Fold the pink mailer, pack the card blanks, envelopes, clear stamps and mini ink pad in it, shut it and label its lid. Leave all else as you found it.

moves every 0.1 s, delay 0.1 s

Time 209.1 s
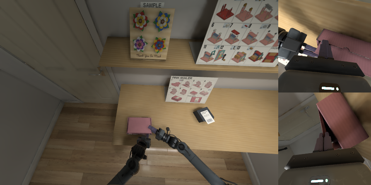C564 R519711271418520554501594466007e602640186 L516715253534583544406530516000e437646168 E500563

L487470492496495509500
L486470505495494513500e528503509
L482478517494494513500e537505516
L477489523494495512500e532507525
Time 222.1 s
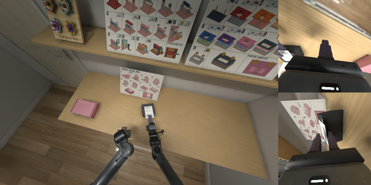C564 R523716294490526596503597474024e558648176 L471709260501598519400500501000e436649179 E500563

hold
hold
hold
hold
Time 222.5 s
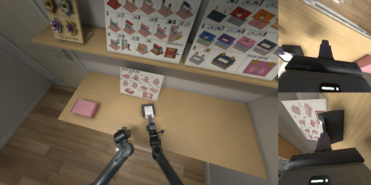C564 R523715294489525596503597475000e559648176 L472709261501598519400500501000e436649179 E500563

R501500491
R502498482
R503496474
R502492476
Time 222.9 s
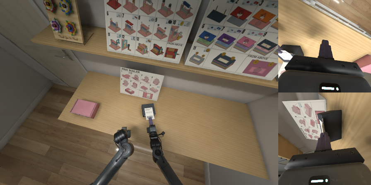C564 R524715289489526596503597474000e560647173 L472709260501598519400501501000e436649179 E500563

R502488473
R503486471
R501483488502499500500
R498479512505499501500
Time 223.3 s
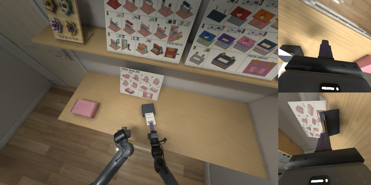C564 R525709278489526596503597474000e563642162 L472709260501598519400501501000e436649179 E500563

R496477527506498501500
R496479528506498501500
R498487518
hold
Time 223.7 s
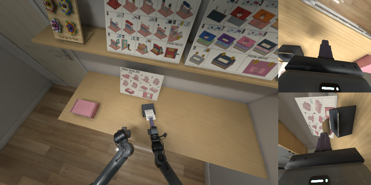C564 R523700288487518598502598482000e565644165 L472709261501598519400501501000e436649179 E500563

hold
hold
R500500500
B500503499
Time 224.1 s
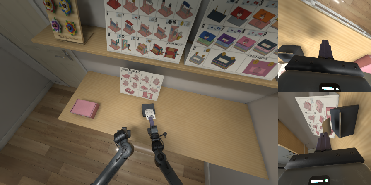C564 R523700288487518597502598482000e565644166 L472709261501598519400500501000e436649179 E500563

B500508498
B499514497
B499520495
B499525493
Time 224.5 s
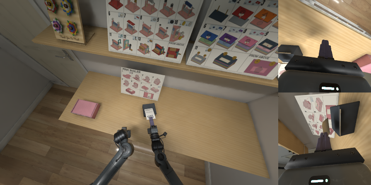C564 R523700288486518597502598482000e566644166 L472709261501598519400501501000e437649179 E500563

B499530492
B498535491
B498540490
B498545489
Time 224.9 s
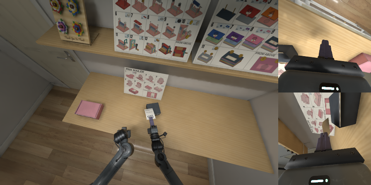C564 R523700288486518597502598482000e567644166 L472709261501598519400500501000e438649179 E500563

B498549488
B498553487
B498557486
B498560485
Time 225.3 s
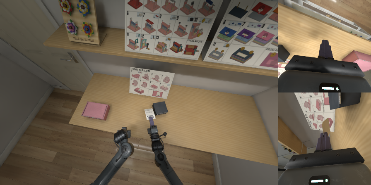C564 R523700288486518597502598482000e568644166 L472709260501598519400500501000e439649179 E500563

B498563484
B498566483
B498568482
B497569482
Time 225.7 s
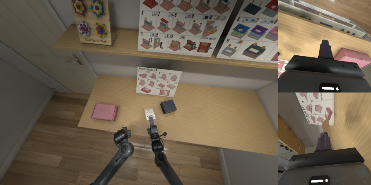C564 R523700288486518597502598482000e569644166 L472709260500598519400500501000e440649179 E500563

B497571482
B498572482
B498572482
B497572482
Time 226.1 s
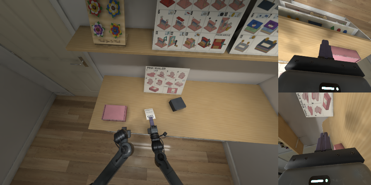C564 R523700288486518597502598482000e569644166 L471709260500598519400500501000e440649179 E500563

B497572482
B498571482
B498570482
B498568482
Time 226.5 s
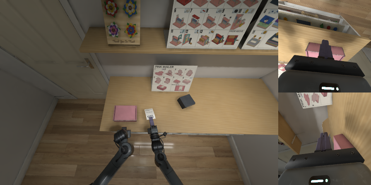C564 R523700288486518597502598482000e569644166 L471709260500598519400500501000e440649179 E500563

B498565483
B497563484
B497560485
B498557486
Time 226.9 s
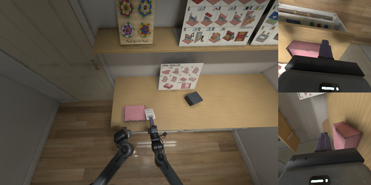C564 R523700288486518597502598482000e569644166 L472709261501598519400500501000e439649179 E500563

B498553487
B498549488
B498545488
B499540489
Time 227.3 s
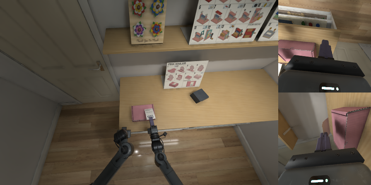C564 R523700288486518597502598482000e568644166 L471709260501598519400500501000e438649179 E500563

B499535491
B499530493
B498525494
B499520495
